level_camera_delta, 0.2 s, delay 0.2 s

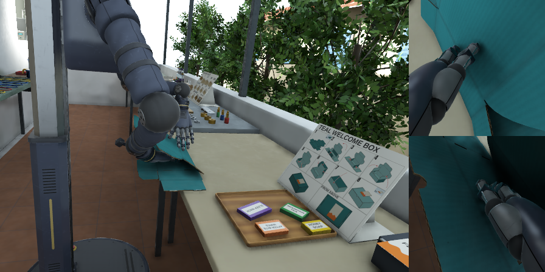R -133 471 994, 12 97 21, 46 -24 86, 31, tips 55 104 74, 27 144 95, 4 156 99, -19 145 97, -40 123 85. L -85 379 1196, -7 96 26, -24 -27 93, 33, tips 58 -103 74, 23 -148 91, 4 -153 102, -18 -145 97, -40 -122 86. Base. Camera 1234, 3 28 96, 99 -11 0

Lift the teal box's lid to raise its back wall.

R498511495494500505485t500500500i499497504m502490511r502487512l500500500 L541500520476508495497t498500500i505505507m500500500r500500500l500500500 B500500500
